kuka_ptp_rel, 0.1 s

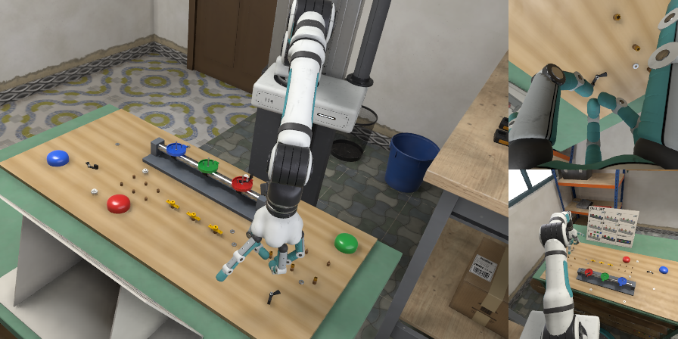R joints -13 53 62 0 65 -57, 732 152 98, -1 0 -100, 34 94 0, 12, tips 0 -14 132, 109 -36 133, 9 11 133, -8 12 133, -113 -37 129. Torso joints 602. Base. Camera 1396 268 812, -78 -21 -58, -34 93 12

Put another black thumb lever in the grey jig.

PTP_REL {A1 -0.20, A2 3.83, A3 -5.40, A4 0.12, A5 1.75, A6 -6.62}
GRIP(12.0)
